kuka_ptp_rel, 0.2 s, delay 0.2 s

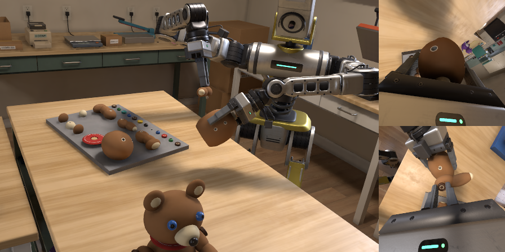R joints 121 53 -96 90 -66 86 -51, 492 -227 275, 25 30 -92, 97 -3 25, 19. L joints 99 8 -100 81 -94 31 144, 528 -167 152, 36 -70 -61, 75 -16 64, 98. Torso joints 358. Base. Camera 1607 17 625, -89 -22 -40, -28 96 8

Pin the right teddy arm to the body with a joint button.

R: PTP_REL {A1 -0.22, A2 -0.40, A3 -0.06, A4 -0.37, A5 0.00, A6 0.04, A7 -0.23}
R: GRIP(0.0)
L: PTP_REL {A1 -0.03, A2 -0.01, A3 0.01, A4 -0.05, A5 0.05, A6 0.00, A7 -0.07}
L: GRIP(88.0)
